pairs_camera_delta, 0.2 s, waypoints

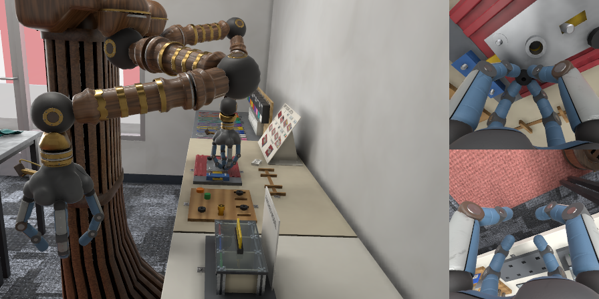R -349 198 821, -5 96 29, 93 -6 37, 60, tips 0 -40 179, 40 0 179, 0 40 179, -40 0 179. L 4 74 1787, -5 96 29, -26 -29 92, 22, tips 0 21 178, 22 0 178, -1 -21 178, -20 0 178. Base. Camera 644, 5 -96 -29

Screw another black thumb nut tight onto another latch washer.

R: position x=+0 y=+0 z=+0 rotation rx=-0.1 ry=+0.0 rz=+0.0 grip=+1 thumb thumb_x=+0 thumb_y=+0 thumb_z=+0 index index_x=+0 index_y=+0 index_z=+1 middle middle_x=+0 middle_y=+0 middle_z=+1 ring ring_x=+0 ring_y=+0 ring_z=+1 | L: position x=+0 y=-2 z=-1 rotation rx=+0.1 ry=-0.3 rz=-0.1 grip=-15 thumb thumb_x=-1 thumb_y=-9 thumb_z=-4 index index_x=-13 index_y=+1 index_z=-7 middle middle_x=+0 middle_y=+16 middle_z=-9 ring ring_x=+13 ring_y=-2 ring_z=-7 | base forward=+0 left=+0 turn_left=+0.0
